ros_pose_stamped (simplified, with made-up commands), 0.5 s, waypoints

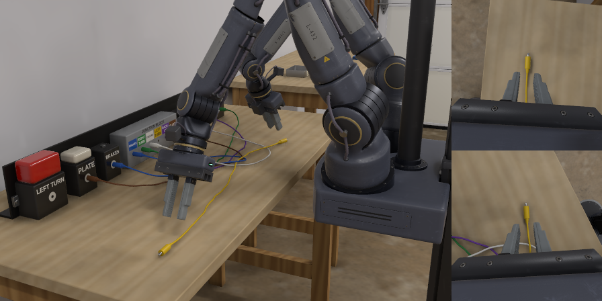R 394 -215 70, -17 -44 -88, -93 36 0, 23. L 360 444 70, 1 50 -87, 100 -1 0, 23. Base. Camera -153 1259 530, 41 -85 -33, -90 -43 -2
right_pose: {position: {x: 0.3941, y: -0.2153, z: 0.0698}, orientation: {x: 0.547, y: -0.801, z: 0.137, w: 0.200}}
right_gripper: {position: 0.0226}
left_pose: {position: {x: 0.3600, y: 0.4437, z: 0.0705}, orientation: {x: -0.687, y: -0.679, z: -0.184, w: 0.182}}
left_gripper: {position: 0.0227}
base: {forward: 0.0000, left: 0.0000, turn_left: 0.000}

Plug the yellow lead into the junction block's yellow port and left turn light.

right_pose: {position: {x: 0.3820, y: -0.2484, z: 0.0203}, orientation: {x: 0.544, y: -0.803, z: 0.137, w: 0.201}}
left_pose: {position: {x: 0.3608, y: 0.4780, z: 0.0207}, orientation: {x: -0.679, y: -0.687, z: -0.183, w: 0.185}}
base: {forward: 0.0001, left: 0.0000, turn_left: 0.000}
